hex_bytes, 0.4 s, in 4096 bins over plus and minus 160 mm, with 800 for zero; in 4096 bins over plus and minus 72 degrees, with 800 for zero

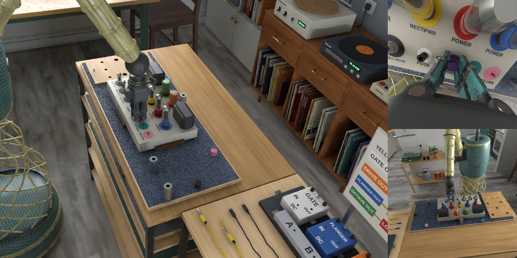R -129 1009 1192, 2 100 0, 43 -1 -90, 20. Base. Camera 1096, 6 67 74, 100 -8 0

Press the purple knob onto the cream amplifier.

8018037A78037FC800A97800800800
